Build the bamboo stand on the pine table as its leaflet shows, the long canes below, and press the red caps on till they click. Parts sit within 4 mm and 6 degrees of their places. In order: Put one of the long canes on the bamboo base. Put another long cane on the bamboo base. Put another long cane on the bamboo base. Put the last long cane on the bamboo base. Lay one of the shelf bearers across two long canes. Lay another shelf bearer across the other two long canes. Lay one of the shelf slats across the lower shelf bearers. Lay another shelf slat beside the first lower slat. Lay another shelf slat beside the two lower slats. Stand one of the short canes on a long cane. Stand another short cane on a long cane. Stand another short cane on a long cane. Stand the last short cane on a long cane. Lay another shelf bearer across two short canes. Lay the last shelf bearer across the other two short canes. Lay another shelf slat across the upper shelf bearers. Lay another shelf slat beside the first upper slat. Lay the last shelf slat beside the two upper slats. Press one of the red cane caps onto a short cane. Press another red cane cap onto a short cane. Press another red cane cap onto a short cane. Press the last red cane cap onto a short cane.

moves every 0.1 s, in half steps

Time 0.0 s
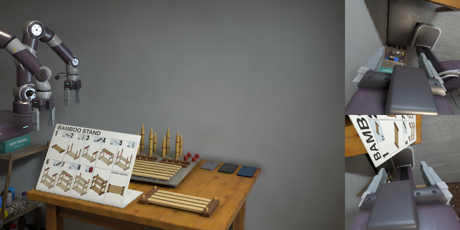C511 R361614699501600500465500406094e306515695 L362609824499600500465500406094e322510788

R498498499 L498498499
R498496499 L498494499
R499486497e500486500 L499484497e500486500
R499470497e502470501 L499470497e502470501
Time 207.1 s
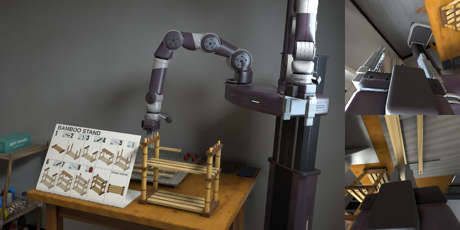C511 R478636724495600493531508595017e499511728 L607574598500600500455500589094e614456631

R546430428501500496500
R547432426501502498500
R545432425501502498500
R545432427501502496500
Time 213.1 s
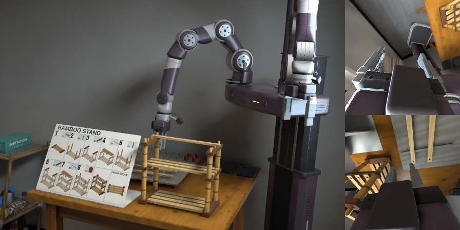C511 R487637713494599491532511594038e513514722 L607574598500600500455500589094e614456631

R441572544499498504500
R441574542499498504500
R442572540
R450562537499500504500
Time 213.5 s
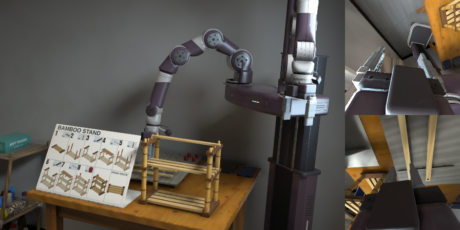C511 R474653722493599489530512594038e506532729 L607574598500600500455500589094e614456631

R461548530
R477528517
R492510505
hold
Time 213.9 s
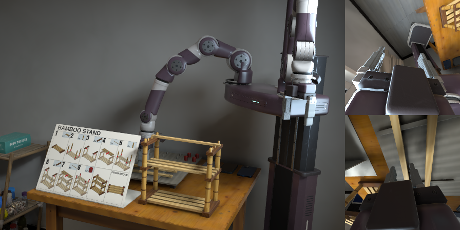C511 R469661727492599489530513594038e504541733 L606574598500600500455500589094e614456631

hold
hold
hold
R500502500500498500500
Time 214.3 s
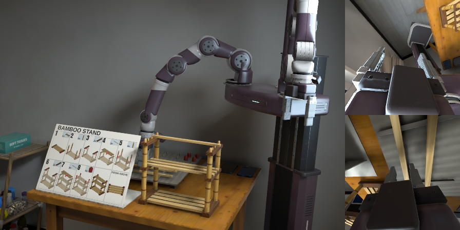C511 R469661726492599489530513594038e504541732 L607574598500600500455500589094e614456631

R500508500499498497500
R502510501
R502510501
R502510501500500500500
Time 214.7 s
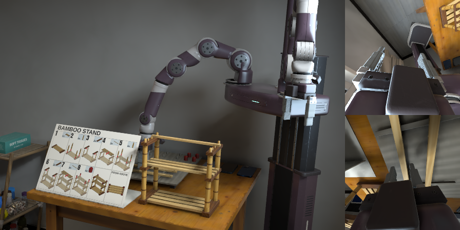C511 R469663726493599489530513595038e504544733 L607574598500600500455500589094e614456631

R502514501
R502520501
R502524501
R502518501
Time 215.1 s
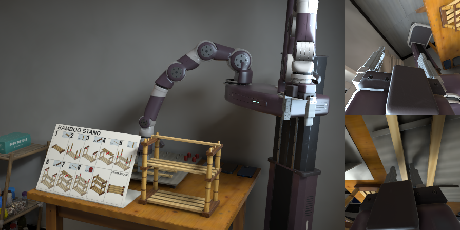C511 R469668726494599489530513595038e504548733 L607574598500600500455500589094e614456631

R502510501
hold
hold
hold
R502500501500500500462
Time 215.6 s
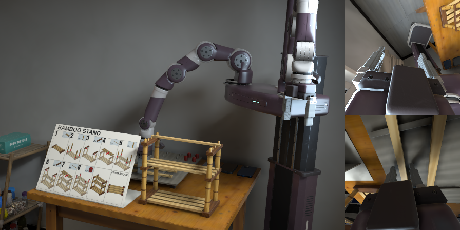C511 R469669726493599489530513595038e504550733 L607574598500600500455500589094e614456631

hold
R502498501
hold
hold
hold
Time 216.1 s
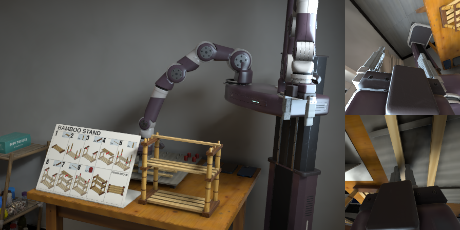C511 R469669726493599489530513595018e504550733 L607574598500600500455500589094e614456631

R502472501
R503444499
R507426492501500498500
R518418481
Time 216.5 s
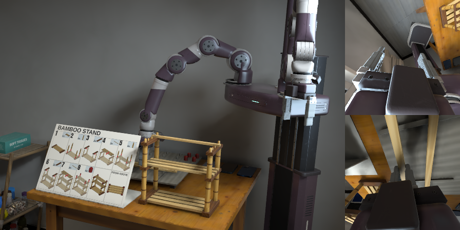C511 R469659726493599489530513595018e504540732 L607574598500600500455500589094e614456631

R528412466503500497500
R537410452503502497500e506402462 Le499500502
R543410448503502497500
R543408448504502495500
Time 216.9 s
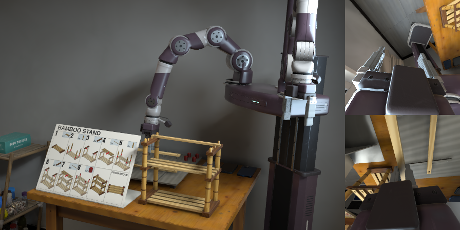C511 R477638715494599492531510595018e506519724 L607574598500600500455500589094e614456631

R542408450
R543410448502502494500
R544414446504502495500
R546416440
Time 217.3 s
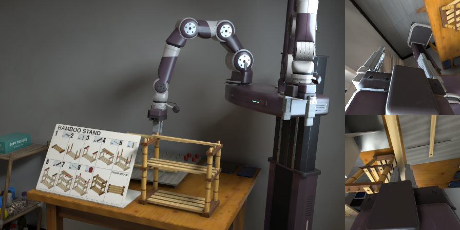C511 R486619704496600494532507594018e513500715 L607574598500600500455500589094e614456631

R549422433503502497500
R551430427504502495500
R554446420504502495500
R554460413
